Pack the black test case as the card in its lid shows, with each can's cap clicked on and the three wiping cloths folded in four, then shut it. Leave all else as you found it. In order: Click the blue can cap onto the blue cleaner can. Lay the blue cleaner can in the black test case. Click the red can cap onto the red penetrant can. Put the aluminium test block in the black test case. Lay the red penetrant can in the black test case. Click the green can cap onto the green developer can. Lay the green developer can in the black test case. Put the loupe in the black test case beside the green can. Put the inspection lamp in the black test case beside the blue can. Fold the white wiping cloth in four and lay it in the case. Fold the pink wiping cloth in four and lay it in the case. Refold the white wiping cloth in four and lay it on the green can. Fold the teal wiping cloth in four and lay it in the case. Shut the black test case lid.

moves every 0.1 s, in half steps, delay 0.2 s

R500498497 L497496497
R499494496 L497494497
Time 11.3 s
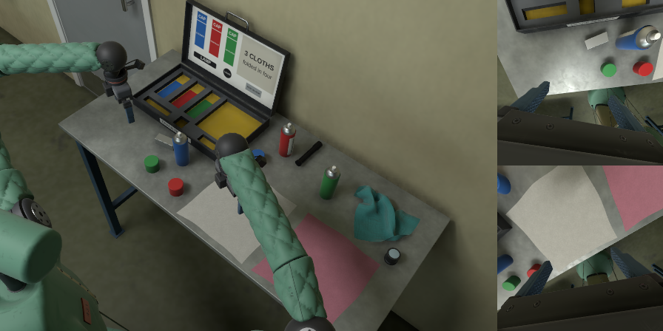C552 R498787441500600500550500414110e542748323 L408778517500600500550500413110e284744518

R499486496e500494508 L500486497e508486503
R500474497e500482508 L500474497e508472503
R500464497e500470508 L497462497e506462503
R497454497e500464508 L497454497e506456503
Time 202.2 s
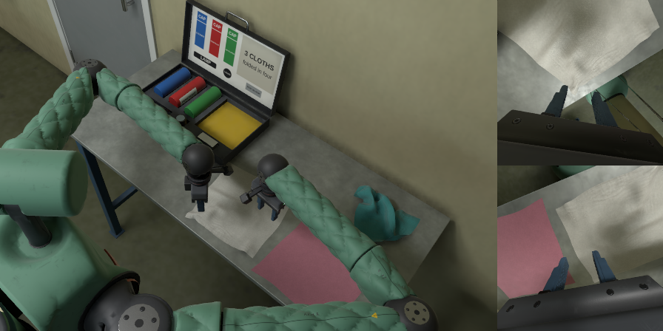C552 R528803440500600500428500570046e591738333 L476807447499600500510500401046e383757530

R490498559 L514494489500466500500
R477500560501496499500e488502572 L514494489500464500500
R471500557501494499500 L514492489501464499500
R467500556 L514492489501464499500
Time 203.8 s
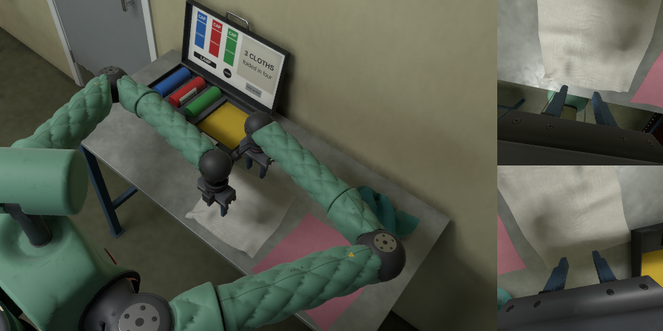C552 R517804477500600500423500564046e583739370 L487804440500600500578501437046e398759526

hold
R497502500500498500500 L499502499
R497510500500496500500 L500510500499498499500
R499518501500496500500 L503518500499496499500
R499524501500494500500 L506524500500494500500
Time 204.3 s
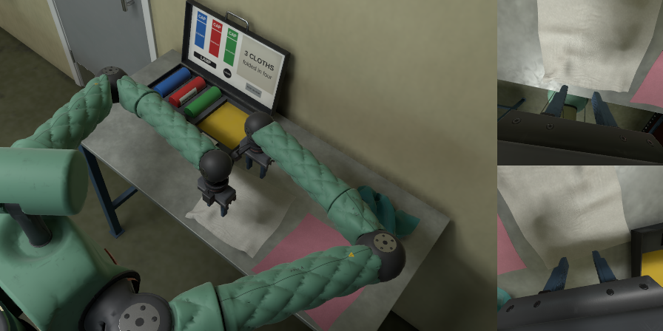C552 R517805477500600500422500563046e583739370 L487805440500600500578500437046e397760526

R497530503500494500500 L508530500500494500500
R497534503501494499500 L510532499501494499500
R497536503501492499500 L508534500501494499500
R497536503500492500500 L508536500500492500500
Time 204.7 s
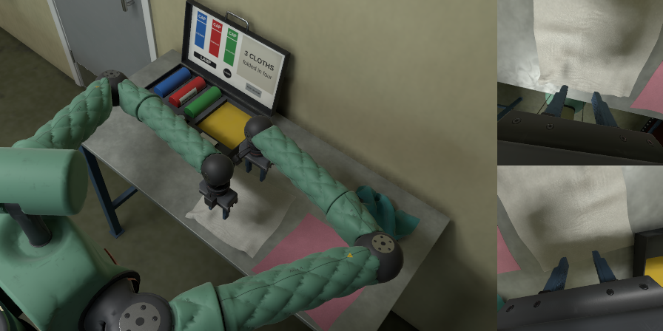C552 R517811478500600500420500560046e582743371 L489811441500600500580500440046e398764525

R496534504500492500500e494520511 L508536500500492500500
R496534504500492500500e494518511 L508534500499494499500
R497536503500494500500e493522513 L506534500499496499500
R497536500500496500500 L503536500501496499500
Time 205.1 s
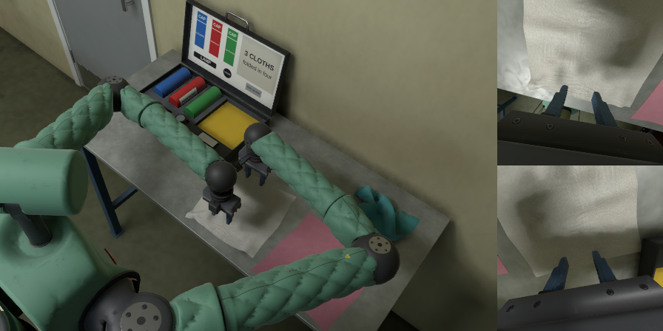C552 R517819479500600500416500555046e581746372 L491819441500600500583500445046e398769524

R497532500 L501532499
R497526500 L501528499
R497520500 L499520499
R499514499 L497514500
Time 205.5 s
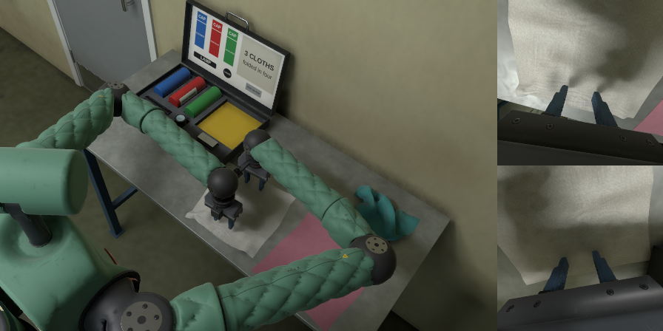C552 R517827479500600500415500553046e581750372 L492826441500600500584500446046e398773523

L497506500
hold
R499502499
hold
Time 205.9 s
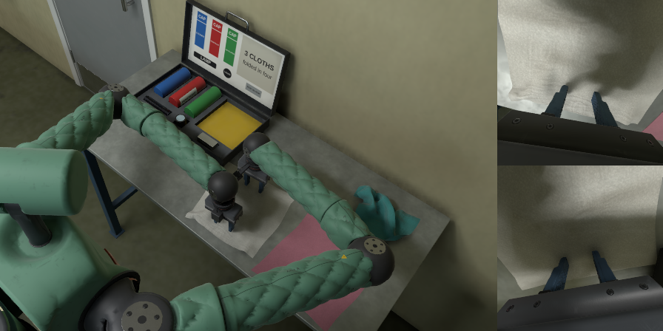C552 R517829479500600500415500553046e581751373 L492829441501600500584500446046e397774522

R499502499500500500497 L499500499500500500497
hold
R499502499500500500497
L499500499499500499497
R499502499500500500497
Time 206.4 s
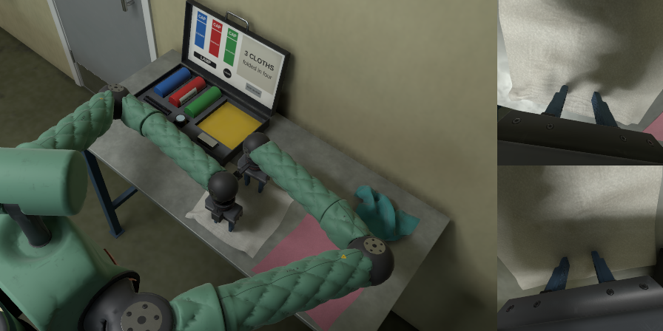C552 R517829479500600500415500553040e580751373 L492829441500600500584500446043e397774522

L499502499500500500497
R499502499500500500497
L499500499500500500497
R499502499500500500497
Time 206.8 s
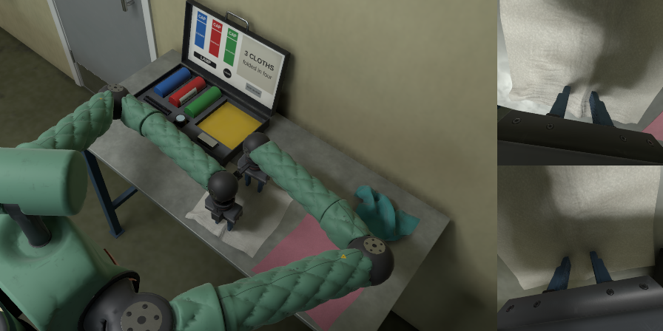C552 R517829479500600500415500553035e580751373 L492829441500600500585500447037e397774522

L497500500500500500497
R499502499500500500497
L499500499499500499497
R497502497500500500497
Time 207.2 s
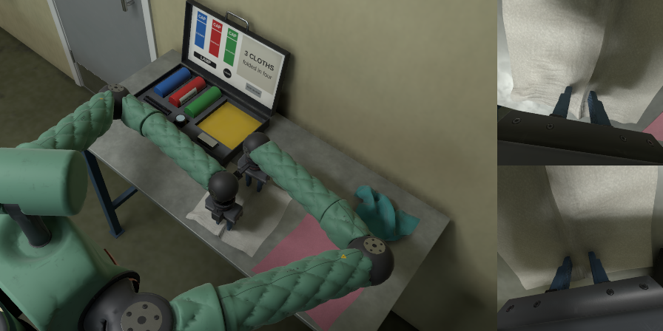C552 R517829479500600500415500553029e580751373 L492829441500600500585500447031e397774522

L499500499500500500497
R499502499500500500497
L499500499500500500497
R499502499500500500497
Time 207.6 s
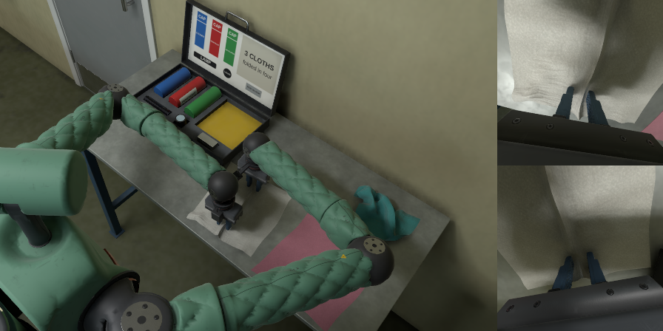C552 R517829479500600500415500553023e580751373 L492829441500600500585500447025e397775522

L497500500500500500497
R499502499500502500497
L499500499500500500497
R499502499500500500497
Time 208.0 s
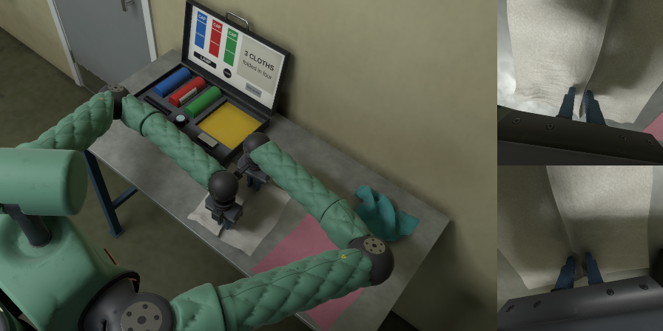C552 R517829479500600500415500553018e580751373 L492829441500600500585500447019e397775522

L499500499500500500497
R499502499500500500497
L499500499500500500497
R497502497500500500497
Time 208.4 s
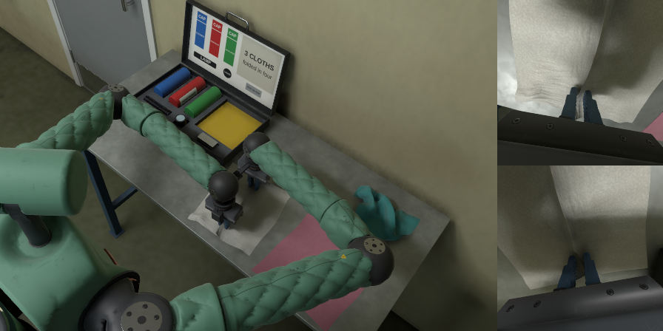C552 R517829479500600500415500553012e580751373 L493829441500600500585500447013e397775522

L497500500500500500497
R500502497500500500497
L497500497501500499497
R499502499500500500497
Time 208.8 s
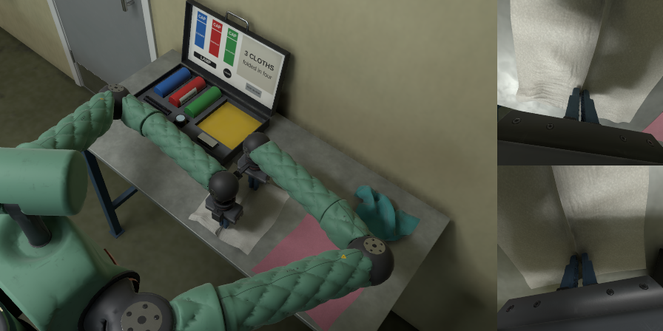C552 R517829479500600500415500553002e581751373 L493829441500600500585500447006e397775522

hold
L497500500
R499502499500500500508
L497500500499500501508
hold
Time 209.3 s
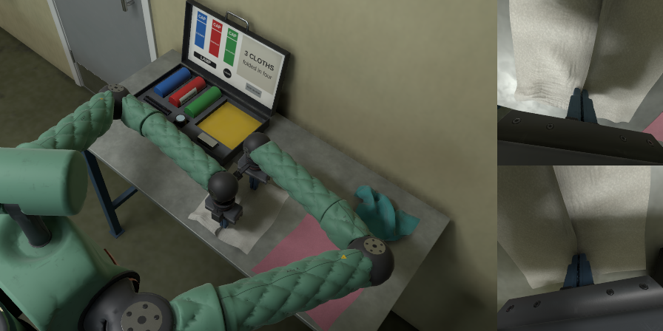C552 R517829479500600500415500553002e581751373 L492829441501600500585500447002e397775522

hold
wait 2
R500494497 L499494499e501494501
R502486496 L500486497e503490503
R503472494 L502472496
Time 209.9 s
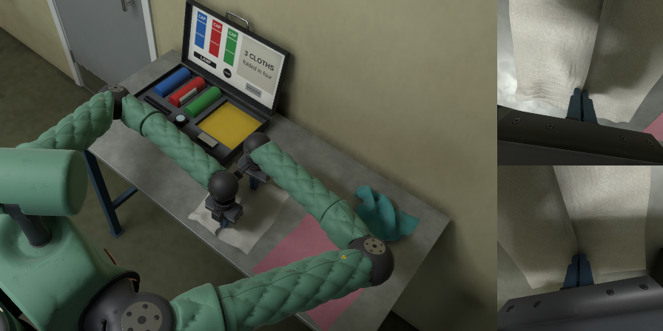C552 R517829479500600500415500553002e581751372 L492829441500600500585500447002e397774522

R503460492 L502462493
R506452489 L503454492
R509448489 L505450490
R513448488500502500500e507476487 L507450490
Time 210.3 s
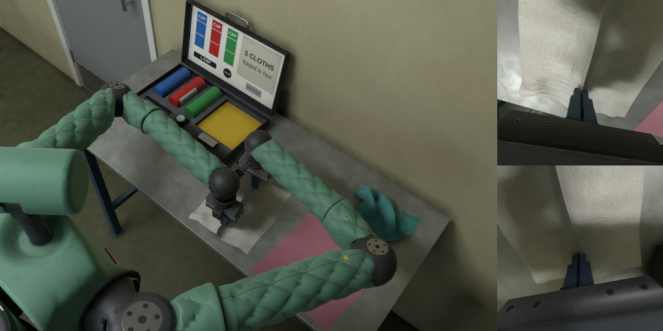C552 R518823478500600500415500553002e582748370 L493823440500600500585500447002e400771523

R516448485e506474489 L510450488500502500500
R517450484500506500500 L512450486500506500500
R520452484500508500500 L513450485500508500500
R523454481499508499500 L513452485499508499500
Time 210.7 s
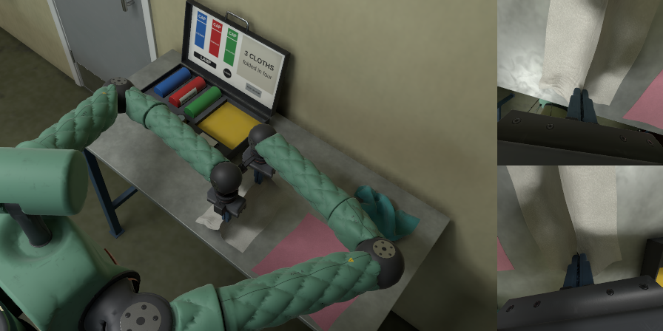C552 R521813475500600500416500554002e584742366 L495813438500600500584500446002e404766523

R522454479500508497500 L515454483499508499500e524476496
R522454479501508499500 L513454482500508500500
R522456479500508500500 L513454482500506500500
R519460482500506500500 L513460485500506500500
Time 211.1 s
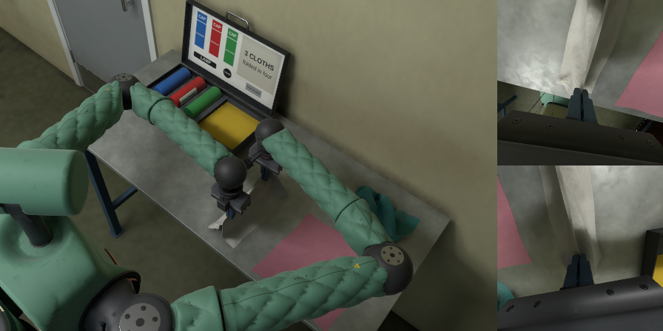C552 R526804471501600500419500559002e586738359 L499804435500600500581499441002e410760522

R517462486500506500500 L510462488501506499500
R513472488 L507472490500506500500
R507480490499504499500 L503480492
L500488494
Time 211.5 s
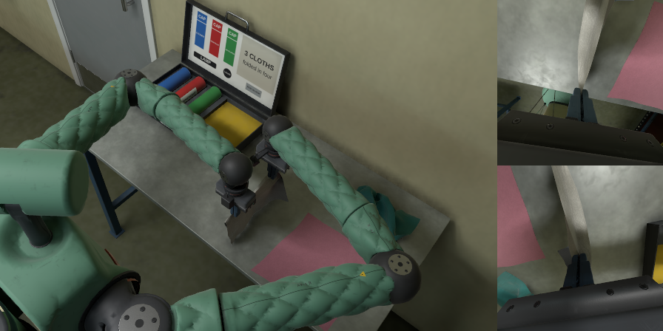C552 R531796468500600501422500563002e588735355 L502796432501600500578500437002e415756521

hold
hold
L497498500
hold
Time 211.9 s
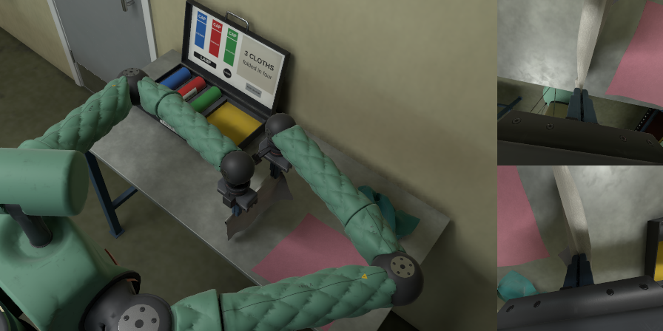C552 R532794467500600500423500564002e588734354 L502794431500600500577500437002e416755520

hold
hold
hold
hold
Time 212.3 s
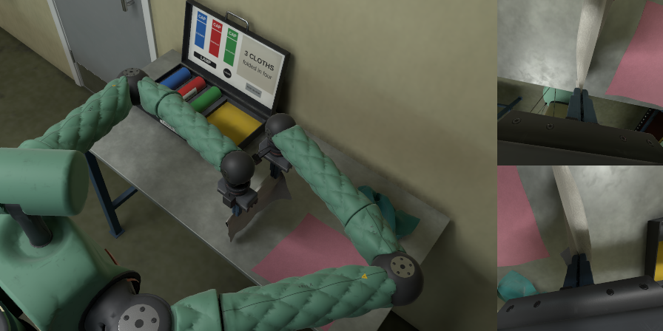C552 R532794467500600500423500564002e588734354 L503794431500600500577500437002e416755520

hold
hold
hold
hold
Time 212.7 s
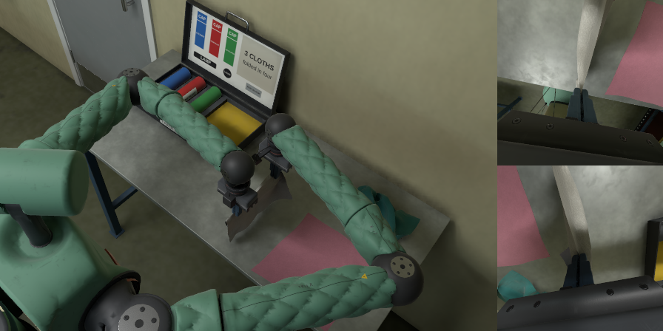C552 R532794467500600500423500564002e588734354 L503794431500600500577500437002e416755520

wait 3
R494500503 L493502501
R490506507e495504518 L489508505499500499500
R484514512497498497500 L483514511499500496500
R480520516496498496500 L480520514497500494500
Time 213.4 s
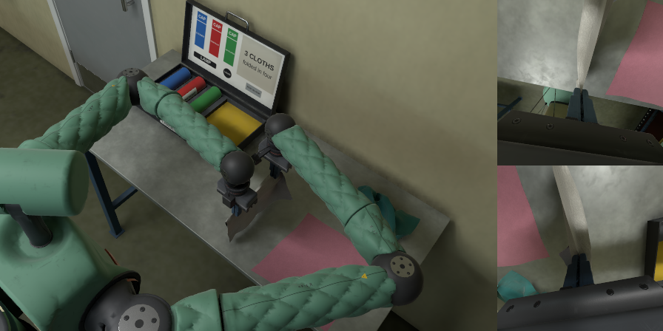C552 R531795467500600500423500564002e587734355 L502795432501600500577499437002e414756521

R474524519496500493500 L474526516495500494500
R472524523496500493500 L471528519495500494500
R470524523495500491500 L468526522493500493500
R470524523495500491500 L468524522492500491500
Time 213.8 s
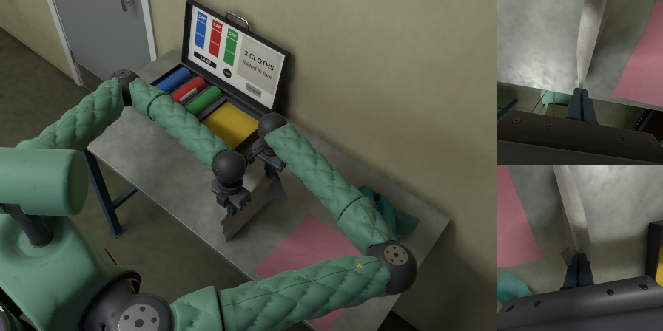C552 R526800472504600497422505563002e585735363 L497801436505600497577494437002e405761524

R468522522495500491500 L468522522492500491500
R468522522495500491500 L468524522493500493500
R470524523495500491500e473504561 L470524523495500494500
R470524523493500493500e471508560 L468524522496500493500e433518508
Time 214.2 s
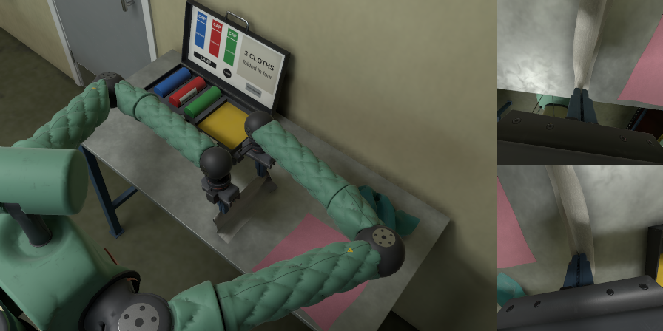C552 R520806476510599492423513563002e581737374 L491806441511599492577486437002e391766526

R470524523493500493500e471512557 L468526522495500491500
R471524522495500491500 L471524522493500493500
R473528520495500491500 L471530519493500493500
R473526520496500493500 L473526520493500493500
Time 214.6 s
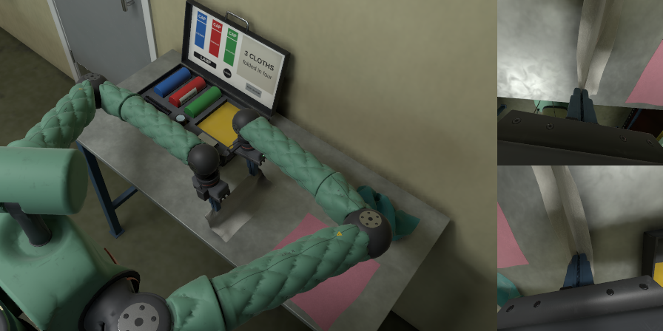C552 R514812481516598487424520562002e576737385 L485812446516598487576480438002e377770528

R473528520496500493500 L474528519493500493500
R474526519496500493500 L473528518495500494500
R474526519496498493500 L473528518497500494500
R474526519 L474526519499500496500
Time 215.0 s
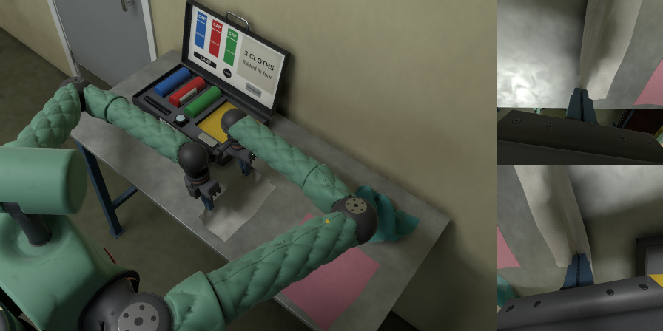C552 R508818486521596483425527561002e570740395 L479819451521596483575473439002e363774527

R475526518497500497500 L475526518497500497500
R480522514 L480522514
R484516509500500497500 L484516509499500499500
R490510507 L490510504
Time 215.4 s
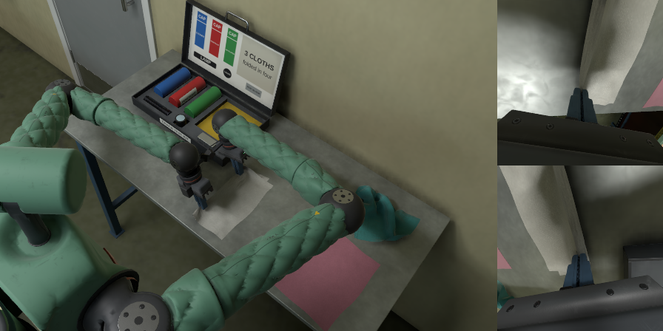C552 R503824490523595481426530560002e565744402 L474824455524595481574470440002e352776526

L496504501
R499500499500500500500 L499500499
hold
hold
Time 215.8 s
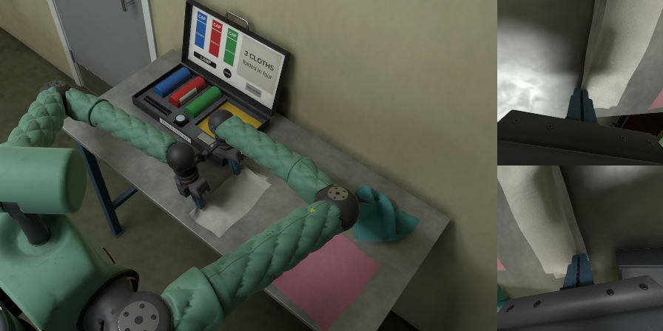C552 R502826492524595481426531560002e563745404 L473826456524595481574469440002e350777526

hold
hold
R503496497
L502498496
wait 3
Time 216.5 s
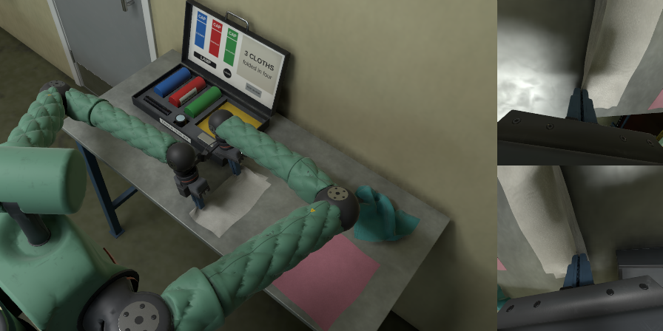C552 R502826492524595481426531560002e563745404 L473826456524595481574469440002e350777526

hold
R500498497500500500528
hold
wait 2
R500496497
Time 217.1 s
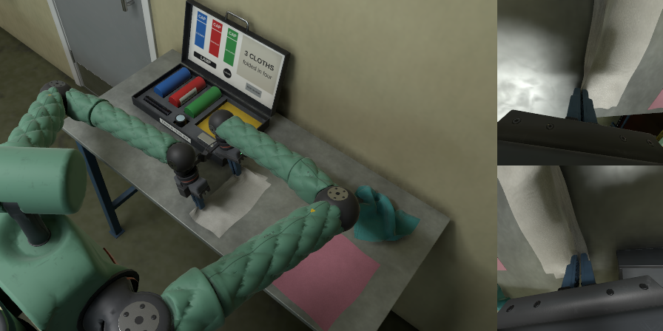C552 R502826492524595481426531560027e563745404 L473826456524595481574469440002e350777526

hold
hold
hold
R499494499
R499488499
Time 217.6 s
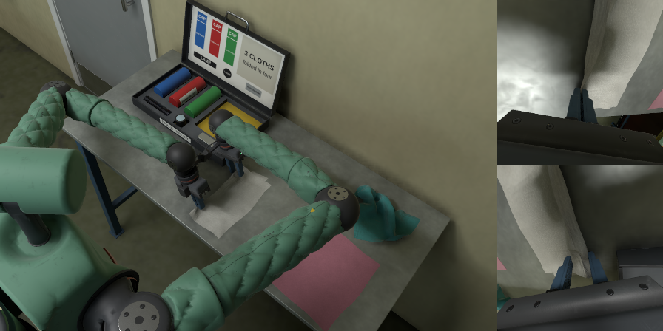C552 R502826492524595481426531560030e563745404 L473826456524595481574469440002e350777526

R496478501
R493466504e490484515
R489458505 Le500494503
R487452507
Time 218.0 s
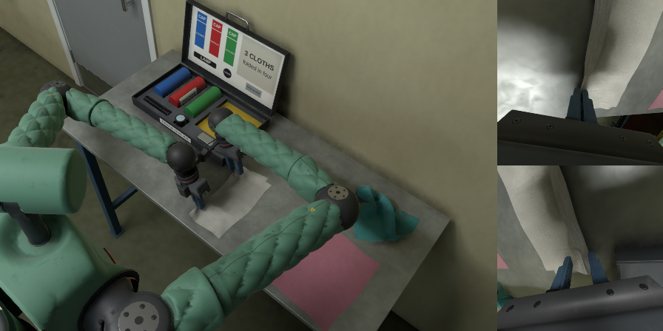C552 R501822492524595481426531560030e563742404 L473826456524595481574469440002e350777526

R490460504
hold
hold
hold
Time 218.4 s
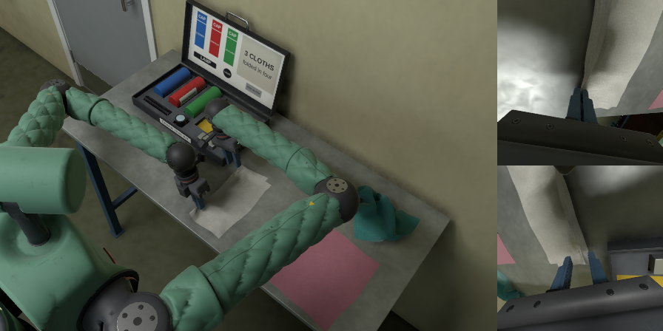C552 R499815494524595481426531560030e562738406 L473826456524595481574469440002e350776526

hold
R501496499504498502512
R503496500508496503500
R506496503515494505500
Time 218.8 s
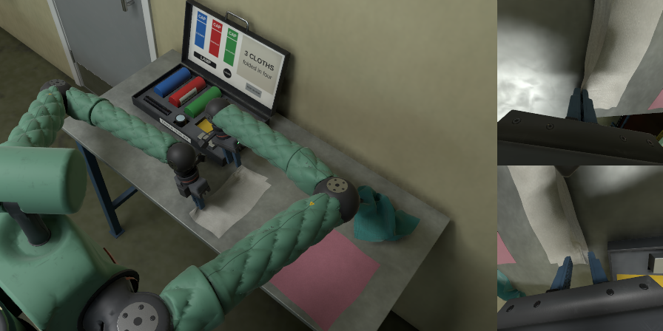C552 R499815494524595482426530560031e562738405 L473826456524595481574469440002e350776526

R508498506520492506500
R511498506524490508500
R510500507527488511500
R508500506528488509500
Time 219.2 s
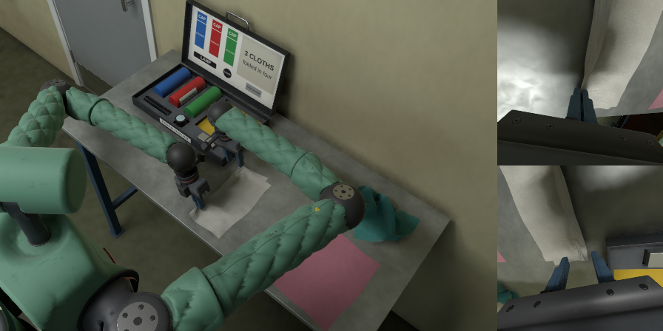C552 R501815495520598496421519559042e567739399 L473826456524595481574469440002e350776526

R508502506528488509500
R507510504518492508500
R508520503508496503500
R506526503
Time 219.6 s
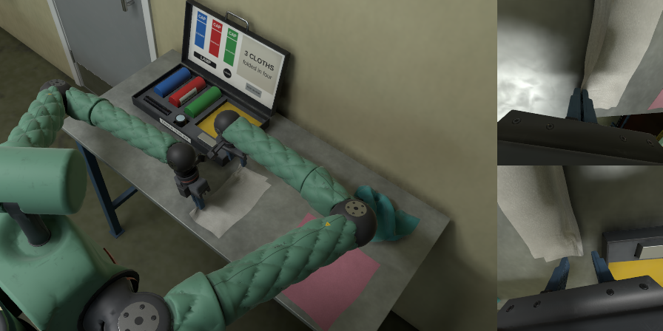C552 R503817497514598514416504554042e572743391 L473826456524595481574469440002e350776526

R506528500
R504526499
R503522497
R502516496
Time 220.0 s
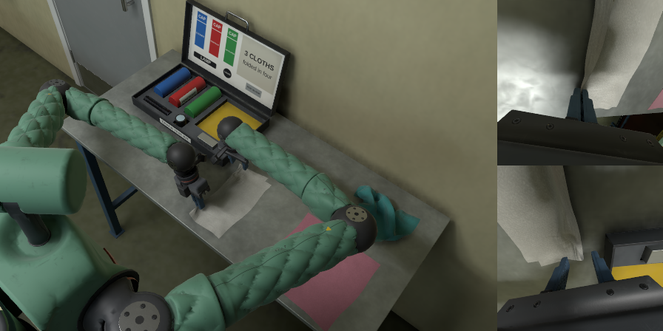C552 R504823498514598515416503554042e572747390 L473826456524595481574469440002e350776526

R500510497
R500504497
R500500497
hold
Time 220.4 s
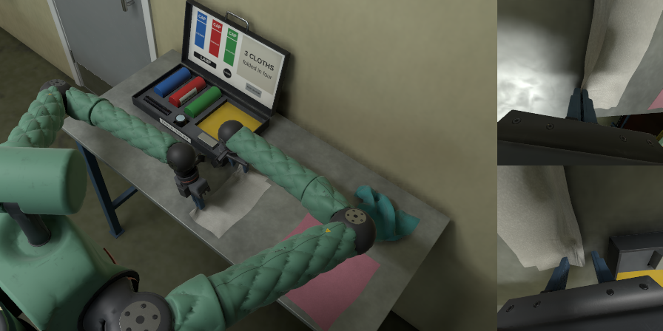C552 R504826498514598516416503554042e572748390 L473826456524595481574469440002e350776526

hold
R500496497501500501497
hold
R500498497
hold
